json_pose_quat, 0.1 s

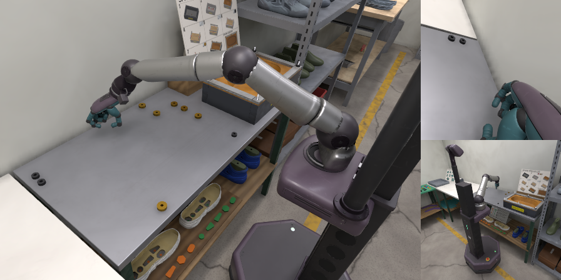R 732 320 872, 0 -1 -100, 72 70 -1, 19, tips 17 23 106, 17 71 108, 6 43 74, -10 40 66, -22 40 59. Base. Camera 0 777 1509, 42 -65 -64, -81 -59 7
{"arm": {"position": [0.732, 0.320, 0.872], "rotation": [0.001, -0.388, -0.922, 0.004], "gripper": 0.019, "thumb": [0.017, 0.023, 0.106], "index": [0.017, 0.071, 0.108], "middle": [0.006, 0.043, 0.074], "ring": [-0.010, 0.040, 0.066], "little": [-0.022, 0.040, 0.059]}, "base": [0.000, 0.000, 0.000]}

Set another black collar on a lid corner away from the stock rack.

{"arm": {"position": [0.733, 0.325, 0.870], "rotation": [0.000, -0.384, -0.923, 0.002], "gripper": 0.020, "middle": [0.006, 0.044, 0.074], "little": [-0.021, 0.040, 0.058]}, "base": [0.000, 0.000, -0.001]}
